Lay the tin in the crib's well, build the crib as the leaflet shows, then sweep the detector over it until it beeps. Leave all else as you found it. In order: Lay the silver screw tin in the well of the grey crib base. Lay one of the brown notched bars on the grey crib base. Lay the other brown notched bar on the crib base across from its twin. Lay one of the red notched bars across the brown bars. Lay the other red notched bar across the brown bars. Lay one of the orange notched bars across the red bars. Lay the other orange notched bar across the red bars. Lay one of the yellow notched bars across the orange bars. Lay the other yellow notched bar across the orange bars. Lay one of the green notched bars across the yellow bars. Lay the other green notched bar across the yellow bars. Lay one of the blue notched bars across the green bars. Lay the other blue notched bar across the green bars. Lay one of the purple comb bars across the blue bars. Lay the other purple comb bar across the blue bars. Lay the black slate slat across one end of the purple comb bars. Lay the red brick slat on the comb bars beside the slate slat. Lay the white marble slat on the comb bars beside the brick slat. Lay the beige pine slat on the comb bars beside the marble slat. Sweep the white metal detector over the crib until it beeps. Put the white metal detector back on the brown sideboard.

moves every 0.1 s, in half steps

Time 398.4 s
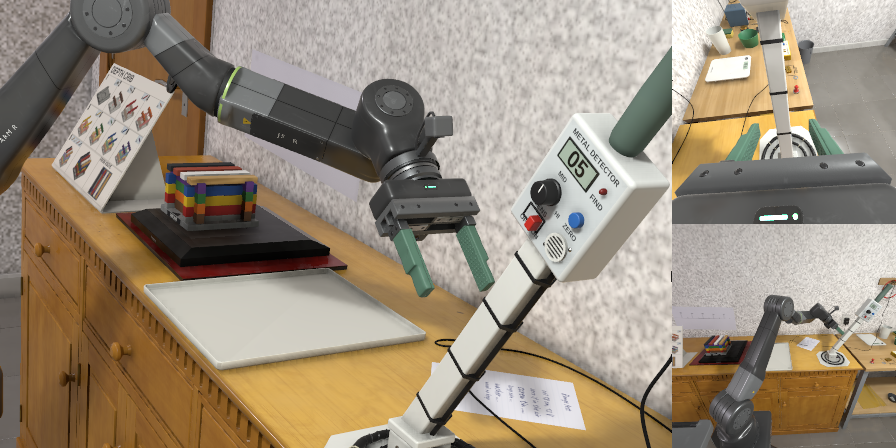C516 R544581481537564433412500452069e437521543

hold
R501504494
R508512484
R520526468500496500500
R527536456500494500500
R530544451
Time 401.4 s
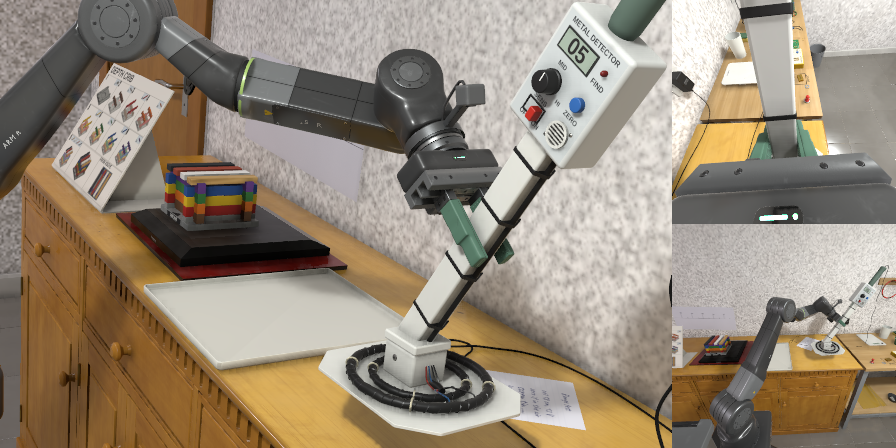C516 R552569483543565437418500443028e438522543

R479442614501484498500
R476452619501484498500
R474460623500484500500
R473466624500484500500
R471472623501486498500
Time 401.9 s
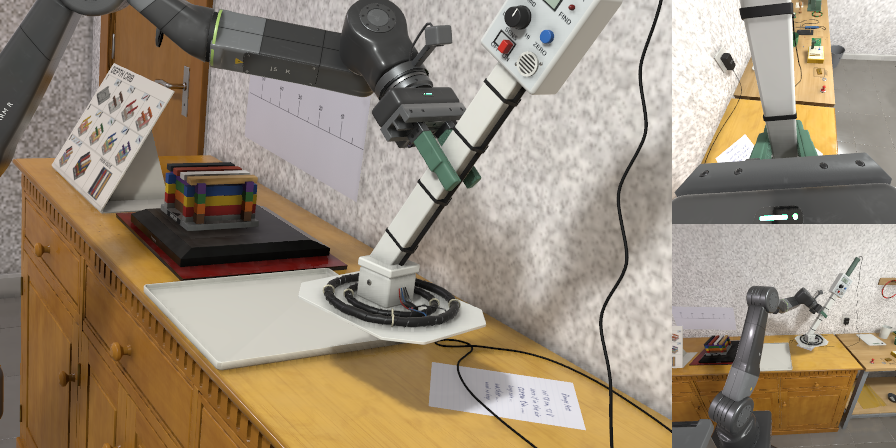C516 R546558515553564444427500431028e424510555

R468476624501484498500
R465478626500484500500
R463480625499484502500
R463484625500484500500
R461488624502484501500
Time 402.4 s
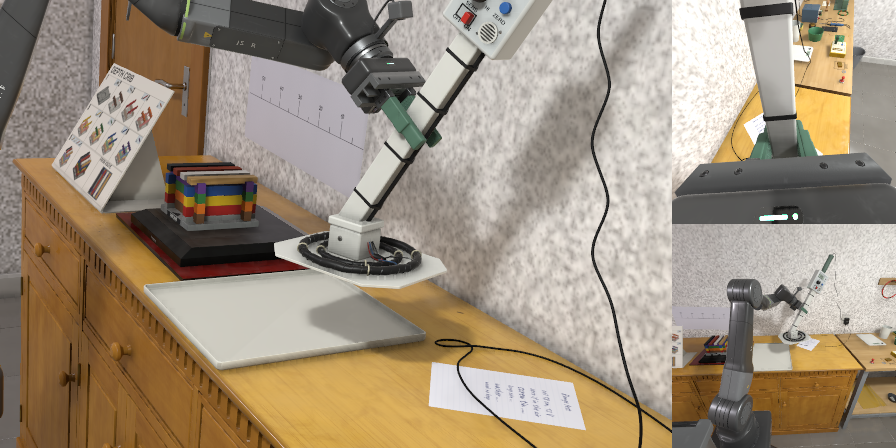C516 R537554549561564453438500421028e412504565

R460488623502484501500
R457488624500484500500
R455490623501484498500
R452492623500482500500
R451494622500482500500
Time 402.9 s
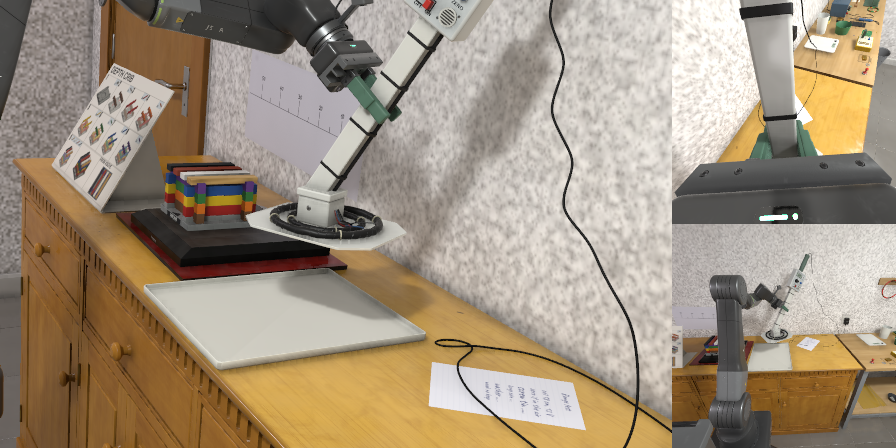C516 R526552583567564463451500413028e402501573

R450496620500484500500
R448494618502484501500
R446494619502484501500
R442496617500488500500
R443496613500490500500
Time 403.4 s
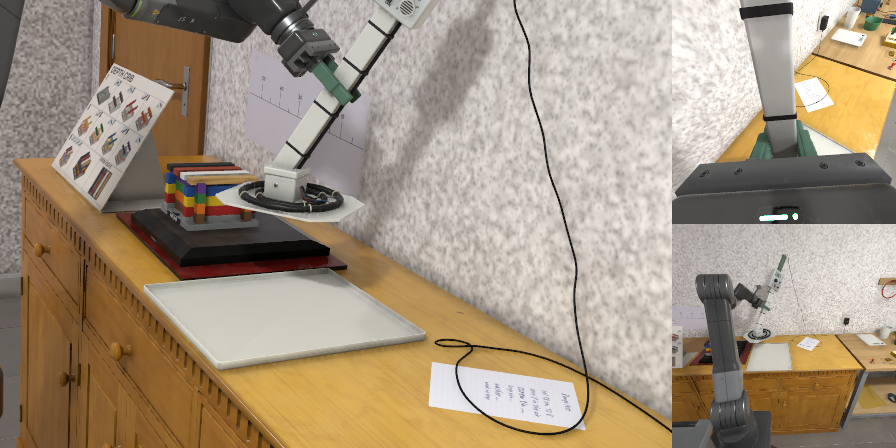C516 R512552615571564472464500407028e396500581

R446496599
R454496579
R468498553
R480496532
R492494514
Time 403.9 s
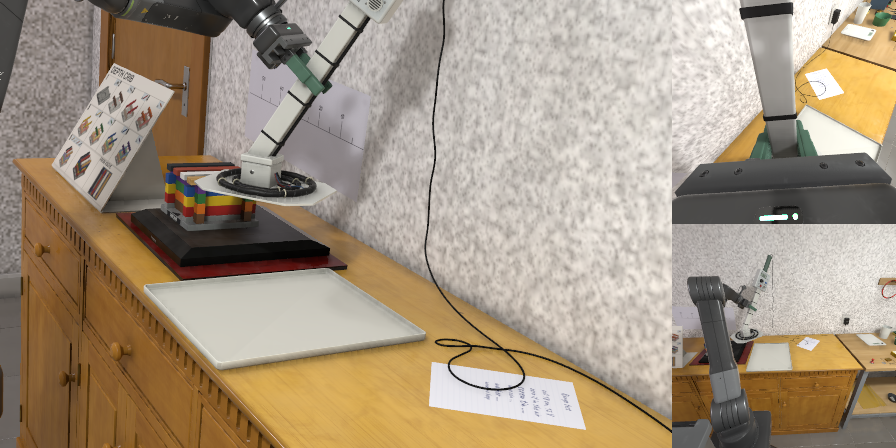C516 R502552634572565474466500406028e393502588

R496496502
hold
hold
hold
hold
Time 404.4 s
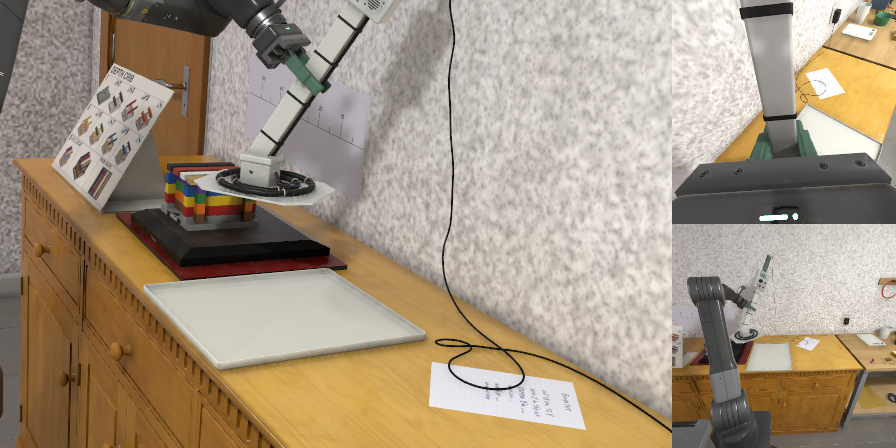C516 R502552635572565474466500406028e393502588

R498494496
R499494494
hold
hold
hold
